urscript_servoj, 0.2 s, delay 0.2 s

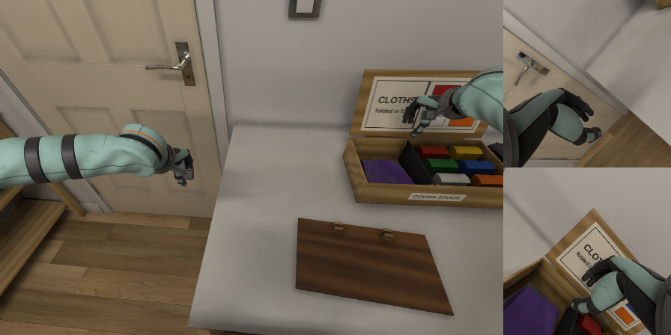R joints 64 61 -39 75 77 -67 42, 682 -354 194, 15 0 -99, 99 3 15, 33, tips 12 16 105, 18 63 106, 3 62 106. L joints 76 70 -75 117 69 -76 96, 527 211 123, 0 0 -100, -100 2 0, 22, tips 13 -22 104, 18 -57 105, 3 -56 105. Torso joints 222. Base. Head 5 38. Camera 158 7 566, 68 7 -73, 9 -100 -1
servoj([1.1173, 1.0716, -0.6842, 1.3081, 1.3500, -1.1755, 0.7290]) # right
rq_move(149) # right
set_thumb([0.012, 0.016, 0.105]) # right
set_index([0.018, 0.063, 0.106]) # right
set_middle([0.003, 0.062, 0.106]) # right
servoj([1.3299, 1.2270, -1.3081, 2.0371, 1.2112, -1.3180, 1.6739]) # left
rq_move(186) # left
set_thumb([0.013, -0.022, 0.104]) # left
set_index([0.018, -0.057, 0.105]) # left
set_middle([0.003, -0.056, 0.105]) # left
set_torso([0.222])
set_base([0.000, 0.000, 0.0000])
set_head([0.0876, 0.6641])

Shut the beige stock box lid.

servoj([1.1479, 1.0747, -0.6421, 1.3242, 1.2528, -1.0908, 0.7335]) # right
set_thumb([0.013, 0.016, 0.105]) # right
rq_move(185) # left
